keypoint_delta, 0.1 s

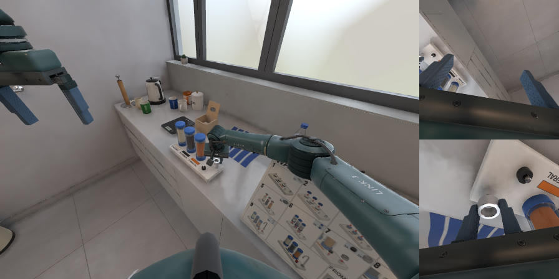R 35 522 490, 3 97 26, -99 0 13, 33. L -321 146 260, 0 100 0, -100 0 -1, 110. Base. Camera 599, 0 62 79, 100 0 0

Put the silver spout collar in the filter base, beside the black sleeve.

R500506500489500501511500499 B500500500
